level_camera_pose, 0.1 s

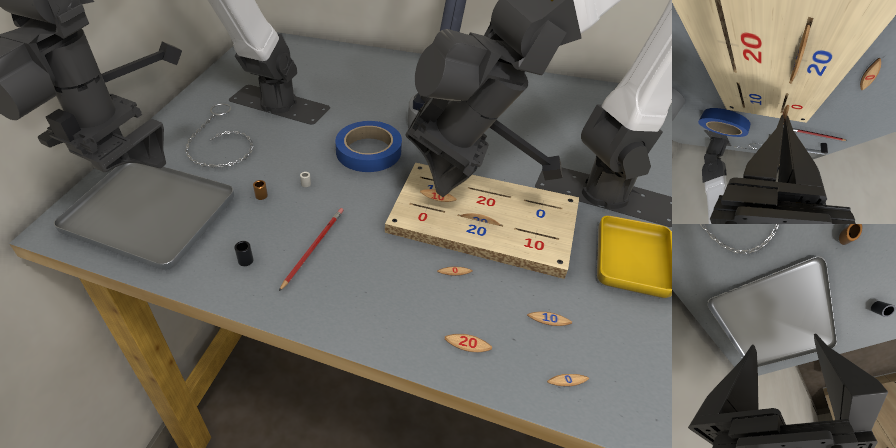R -298 452 620, 1 100 3, 85 1 -53, 75. L 129 506 578, -44 88 19, -39 0 -92, 3. Camera 568, -3 70 71, 100 5 0
R426613405501600503585501447075 L532626395456588519461500408003

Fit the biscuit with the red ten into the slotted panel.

L541624390454587517461498408000
